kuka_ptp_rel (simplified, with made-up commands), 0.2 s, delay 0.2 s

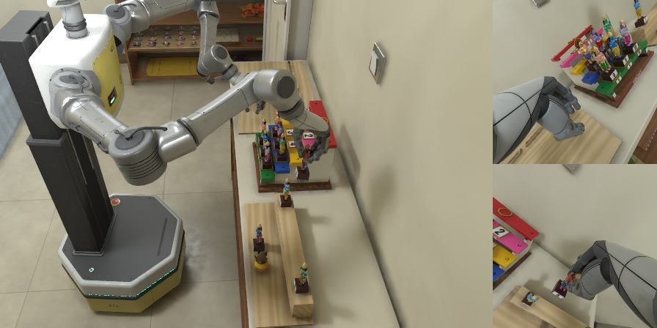R joints 80 69 -60 95 75 -76 37, 742 -348 303, -6 -8 -100, 99 11 -6, 7, tips 16 38 134, 24 62 136, 6 61 136, -11 55 131. L joints 76 63 -99 132 14 -59 97, 590 123 101, 20 -6 -98, -93 31 -21, 27, tips 15 -29 134, 25 -72 135, 6 -73 135, -11 -73 131. Torso joints 670. Base. Camera 605 -1189 1045, -2 73 -68, 100 4 1

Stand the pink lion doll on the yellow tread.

R: PTP_REL {A1 2.58, A2 -5.64, A3 -0.90, A4 -1.92, A5 -1.82, A6 -2.87, A7 3.12}
R: GRIP(0.0)
R: SET_thumb({thumb_x -1.0, thumb_y 0.0, thumb_z 0.0})
R: SET_index({index_x 1.1, index_y -0.3, index_z -0.5})
L: GRIP(27.2)
